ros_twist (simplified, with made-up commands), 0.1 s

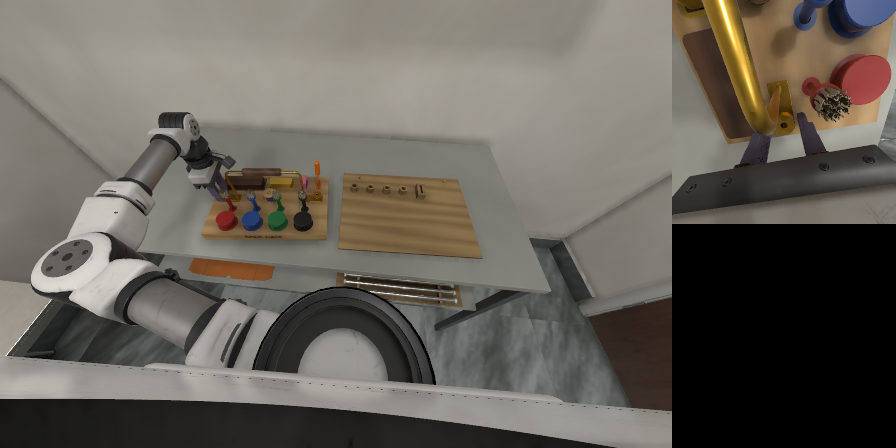R 696 400 66, 0 -1 -100, -99 -11 0, 37. Base. Head 4 56. Camera 241 5 598, 56 4 -83, 7 -100 0

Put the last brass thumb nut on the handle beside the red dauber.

twist: {linear: {x: 0.000, y: 0.000, z: 0.000}, angular: {x: 0.00, y: 0.01, z: 1.90}}
gripper: {position: 0.038}
cmd_vel: {linear: {x: 0.000, y: 0.000}, angular: {z: 0.00}}
head: {pan: 0.00, tilt: 0.00}
